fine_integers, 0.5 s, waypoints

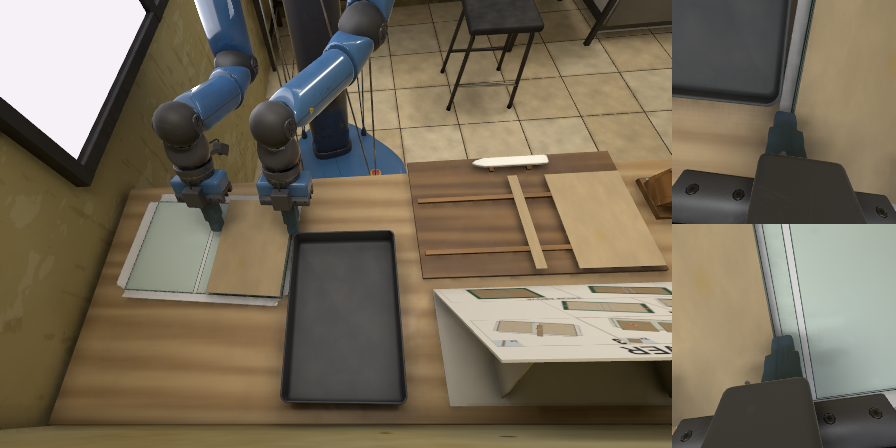R 507 -351 30, 32 -11 -94, -32 -95 0, 0. L 561 -193 29, 32 -10 -94, -32 -95 -1, 0. Base. Camera 906 -134 620, -48 4 -88, 24 97 -9
50707,-35129,2979,29982,-4893,5280,0,56082,-19300,2889,30080,-4923,5209,0,0,0,0

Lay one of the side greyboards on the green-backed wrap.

50570,-35048,1831,30052,-4924,5323,0,55849,-19417,2255,30075,-4721,5280,0,4,-10,6
